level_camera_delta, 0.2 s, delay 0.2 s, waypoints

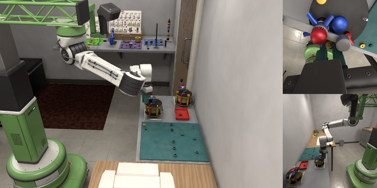R 34 787 1228, 0 100 0, 51 0 -86, 16. Base. Camera 897, 1 51 86, 100 -1 0

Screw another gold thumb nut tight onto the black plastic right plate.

R499500503500538500484 B500500500
